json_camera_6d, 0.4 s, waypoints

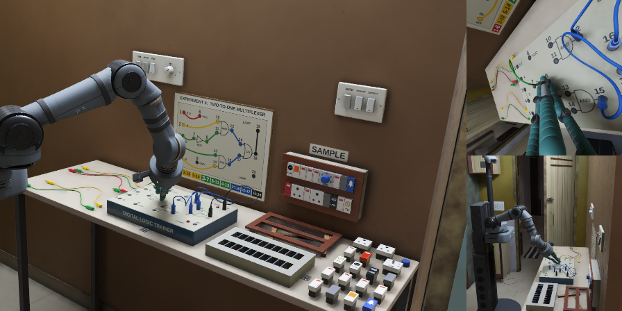R -234 123 1660, -19 49 85, 89 46 -7, 15. Base. Camera 682, 7 -96 -28
{"arm": {"position": [-0.234, 0.123, 1.660], "rotation": [0.422, -0.743, 0.520, 0.887, 0.456, -0.069], "gripper": 0.015}, "base": [0.000, 0.000, 0.000]}

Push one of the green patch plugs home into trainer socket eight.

{"arm": {"position": [-0.235, 0.130, 1.661], "rotation": [0.407, -0.698, 0.590, 0.896, 0.430, -0.110], "gripper": 0.000}, "base": [0.000, 0.000, 0.000]}
